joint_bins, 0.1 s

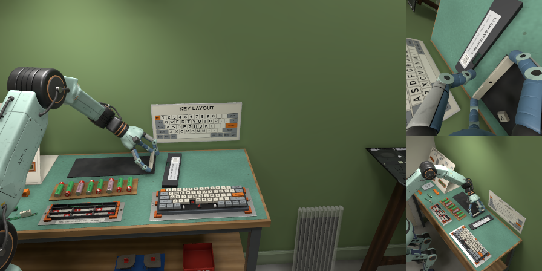R joints 1 39 84 -61 54 -61, 581 -188 55, 14 -72 -69, -13 67 -73, 86, tips 0 -5 145, 65 37 146, -65 37 146. Torso joints 180. Base. Camera -372 -505 716, 86 11 -50, 14 -99 1

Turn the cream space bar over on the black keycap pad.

124 131 130 114 138 140 128 128 128 128 128 128 128 128 128 128 128 128 128 128
